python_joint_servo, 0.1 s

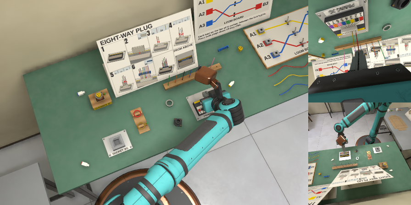R joints 53 -13 122 46 61 -87, 477 -320 129, 66 17 -73, -25 97 0, 1. Camera -30 -27 1392, 37 -5 -93, -14 -99 0
arm.servo_j([0.927, -0.221, 2.125, 0.806, 1.068, -1.525])
arm.gripper.move(0.001)

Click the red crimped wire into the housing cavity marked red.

arm.servo_j([0.927, -0.219, 2.135, 0.811, 1.059, -1.535])
arm.gripper.move(0.000)
